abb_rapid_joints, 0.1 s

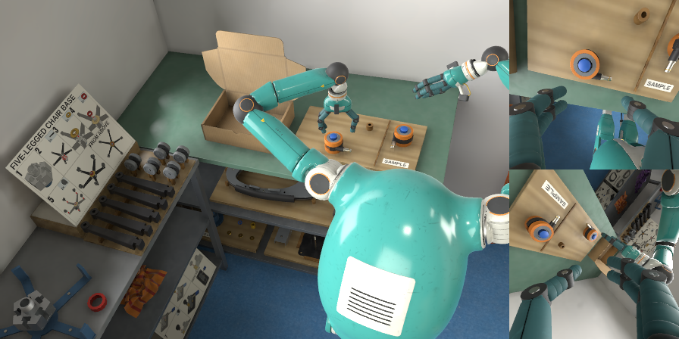R joints 119 50 -52 90 127 -71 -72, 473 82 293, -22 76 -61, -70 31 64, 36, tips 0 -27 146, 12 26 146, -12 26 147. L joints -1 111 53 125 -64 95 -24, 362 323 159, 0 -1 -100, 27 -96 1, 79, tips 0 49 145, 12 -47 146, -12 -48 147. Torso joints 340. Base. Camera -856 -173 1431, 55 39 -74, 46 -88 -12
T_ROB_R: MoveAbsJ [119.3,50.3,-51.7,89.9,127.1,-71.0,-71.6], vmax, fine, tool0;
T_ROB_R: g_MoveTo 36.5;
T_ROB_R: Set_thumb [0.0,-27.2,145.6];
T_ROB_R: Set_index [11.5,26.5,146.5];
T_ROB_R: Set_middle [-11.5,26.4,146.6];
T_ROB_L: MoveAbsJ [-1.1,111.2,53.0,124.8,-63.5,94.6,-23.8], vmax, fine, tool0;
T_ROB_L: g_MoveTo 79.2;
T_ROB_L: Set_thumb [0.0,48.7,145.2];
T_ROB_L: Set_index [11.5,-47.4,146.4];
T_ROB_L: Set_middle [-11.5,-47.8,146.6];
Set_torso [339.7];
Set_base [0.0,0.0,0.0];

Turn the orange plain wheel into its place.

Stop;
